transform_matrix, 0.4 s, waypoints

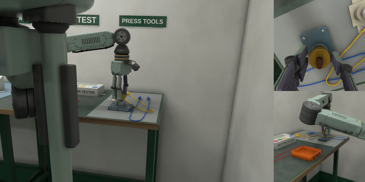R 600 -150 70, 0 0 -100, 93 -37 0, 48. Camera -274 -361 301, 96 15 -23, 17 -99 4
matrix: 0.367 0.930 -0.001 0.600 0.930 -0.367 0.002 -0.150 0.002 -0.001 -1.000 0.070; gripper: 0.048

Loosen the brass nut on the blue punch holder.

matrix: 0.948 0.318 0.001 0.600 0.318 -0.948 0.000 -0.150 0.001 0.000 -1.000 0.070
